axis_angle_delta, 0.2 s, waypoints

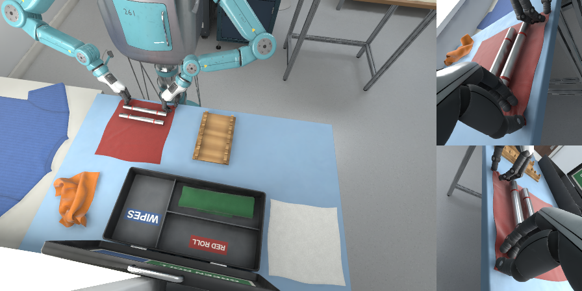R 293 -109 864, 1 3 -100, 53 84 3, 9, tips 16 37 123, 21 60 124, 4 62 124. L 302 116 865, 2 -2 -100, -71 71 -3, 17, tips 15 -32 124, 21 -64 125, 4 -65 125. Base. Camera 894 385 1683, -46 -4 -89, -14 99 3

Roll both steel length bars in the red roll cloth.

right position: 0.1 0.1 -0.1; gripper: 0.1; thumb: 0.0 0.5 -0.1; index: 0.0 -0.4 -0.1; middle: 0.0 -0.3 0.0
left position: 0.1 0.1 -0.3; rotation: 0.84 0.45 0.30 0.2; gripper: 1.1; thumb: 0.1 -0.6 -0.1; index: 0.0 0.4 -0.1; middle: 0.0 0.2 -0.1
base: 0.0 0.0 0.0
